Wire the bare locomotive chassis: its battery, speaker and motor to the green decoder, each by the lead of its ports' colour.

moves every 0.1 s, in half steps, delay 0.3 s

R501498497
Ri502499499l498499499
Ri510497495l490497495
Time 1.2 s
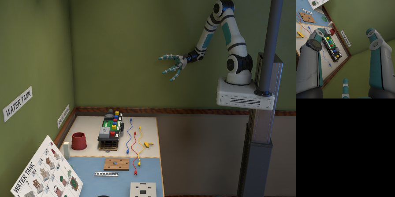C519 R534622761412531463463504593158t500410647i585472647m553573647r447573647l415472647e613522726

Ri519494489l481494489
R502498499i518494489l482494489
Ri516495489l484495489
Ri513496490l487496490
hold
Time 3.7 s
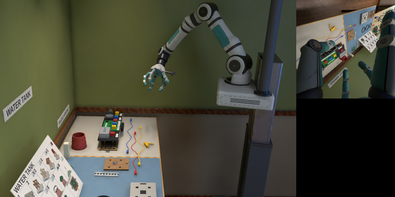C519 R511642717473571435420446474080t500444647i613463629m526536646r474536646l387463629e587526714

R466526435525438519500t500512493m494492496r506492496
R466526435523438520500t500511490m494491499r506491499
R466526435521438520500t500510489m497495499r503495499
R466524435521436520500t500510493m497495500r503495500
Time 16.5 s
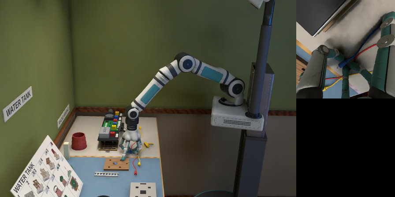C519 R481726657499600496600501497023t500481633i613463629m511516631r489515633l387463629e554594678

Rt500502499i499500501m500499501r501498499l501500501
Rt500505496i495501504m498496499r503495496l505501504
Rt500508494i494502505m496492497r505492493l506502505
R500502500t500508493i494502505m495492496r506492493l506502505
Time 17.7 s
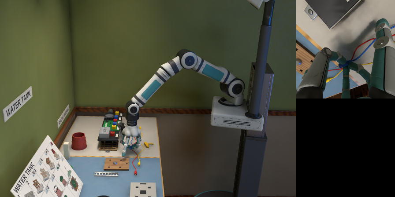C519 R482717654498600496600502497010t500489631i603467637m509511630r494511632l396466636e557589678

hold
Ri494502503l507502504
Ri495502502l506502503
Ri504499497l495498497
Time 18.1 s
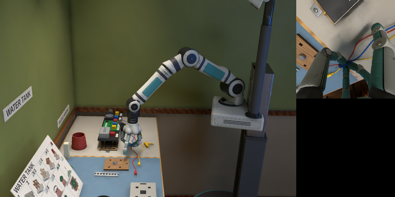C519 R483714653498600496600502497010t500489631i595469642m509511630r494511632l403469641e559586678

Ri507497496
hold
Ri508497495l493498496
Ri507498496l494498496
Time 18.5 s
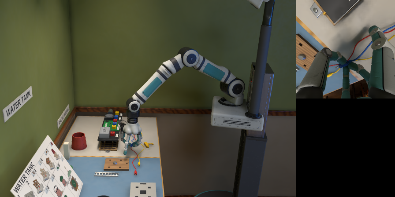C519 R483714653498600496600501497010t500489631i593470643m509511630r494511632l406469642e559586678

Ri506499496
Ri505499496l497499497
Rl497499497
hold
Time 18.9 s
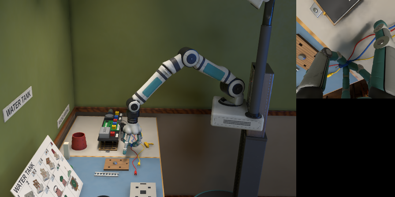C519 R483714653498600496600501497010t500489631i602467638m509511630r494511632l398467637e559586678

hold
R505492496503494501500i506498494l493498494
R511486488508488504500l494498495
R518474473516478510500
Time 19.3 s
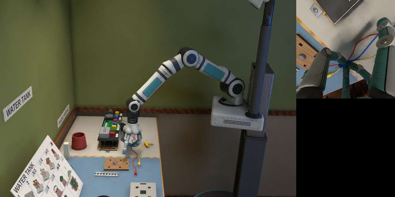C519 R483714653498600496600501497010t500489631i605466635m509511630r494511632l395466635e559586678

R525464462521468514500
R534452449528458520500
R540444443532450525500
R541440445532446527500
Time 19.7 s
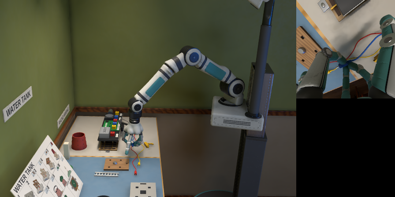C519 R485711650494600504599506510010t500489631i609465631m509511630r494511632l389464630e561583675

R534442462530444528500
R515450506530450528500
R496458552530456528500
R480466587529462524500
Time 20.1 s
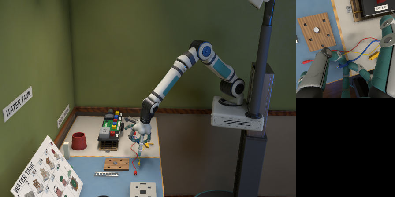C519 R492699638471594519586517547010t500489631i609465631m509512630r494511632l389464630e574573666

R471470604526466521500
R467474612523468520500
R463478611521470518500
R460484610520472515500
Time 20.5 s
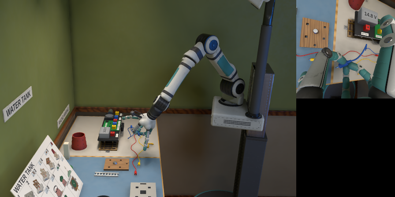C519 R489691650448581525563518575010t500489631i609465631m509511630r494511632l389464630e582565669

R456492609518474511500
R451498609515474508500
R448504605515474506500
R442510599514476504500
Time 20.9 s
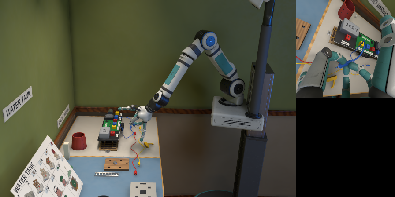C519 R480687674434571523544512589010t500489631i609465631m509511630r494511632l389464630e582562680

R434514589511480503500
R426520564507486502500
R423524540505492503500
R428524532503500501500
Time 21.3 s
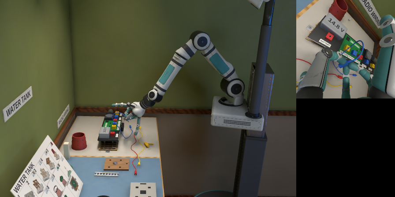C519 R470688693428567518529504596010t500489631i609465631m509511630r494511632l389464630e575564691

R442518536501504502500
R466510545501508502500
R488504552501510502500
R498500545500510500500
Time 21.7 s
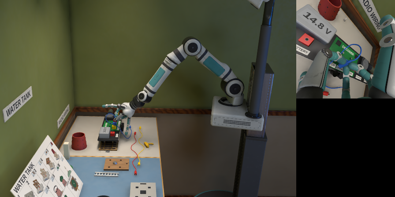C519 R452694705427566517523501597010t500489631i609465631m509511630r494511632l389464630e565574696

R500500534500506500500
R501500516
R502498506501502502500
hold
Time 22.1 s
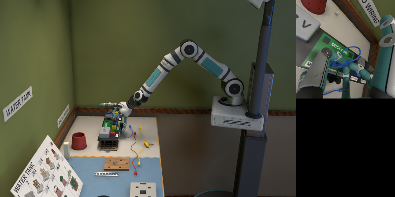C519 R449696714428566521529501596010t500489631i609465631m509511630r494511632l389464630e562578700

hold
hold
R501502502
R496504501
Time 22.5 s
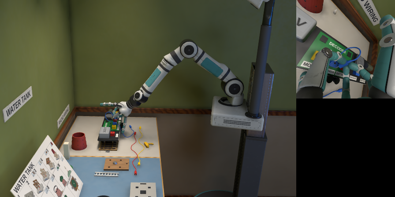C519 R448696716428566523531501595010t500489631i609465631m509511630r494511632l388464629e561578700

R492508502
R491510503
R492510502
R494506502
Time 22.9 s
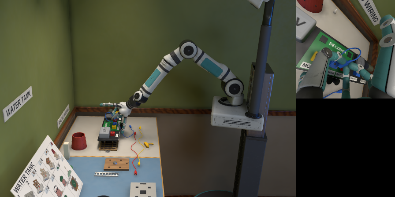C519 R448697716428566523531501595010t500489631i609465631m509511630r494511632l388464629e561579700

R498506501
R500506500
R501506502
R501506502l502501501
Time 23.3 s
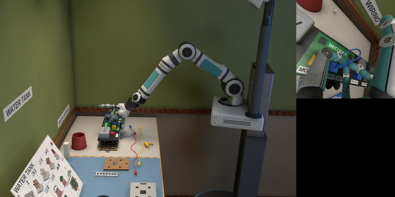C519 R446699716428566523531501595010t500489631i609465631m509511630r494511632l388464629e559581700

R501504502l504502503
R503504501l505502504
R505504503
R505504503l504502503
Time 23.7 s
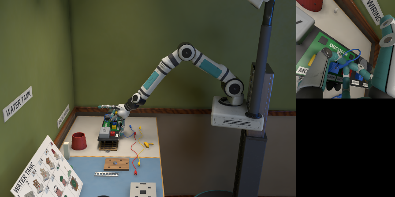C519 R445700716428566522530501595010t500489631i609465631m509512630r494511632l388463629e558582700

R509502501500502506500
R512500498497504509500
R516500497498506513500
R518500496497508516500
